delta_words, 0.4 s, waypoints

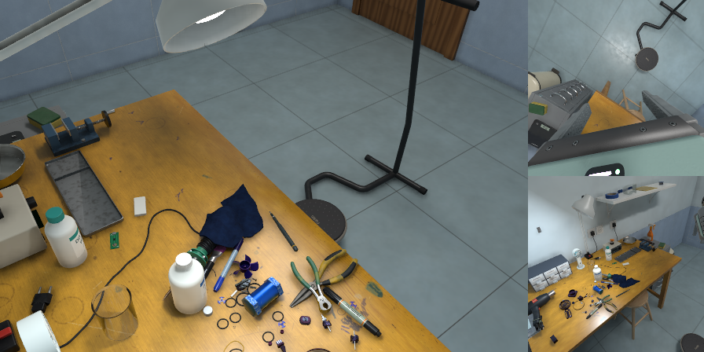R -164 495 1237, 0 100 0, 99 0 -10, 110. Base. Camera 749, 1 67 74, 100 -1 0

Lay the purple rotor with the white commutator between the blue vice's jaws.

R right 0 B556481499
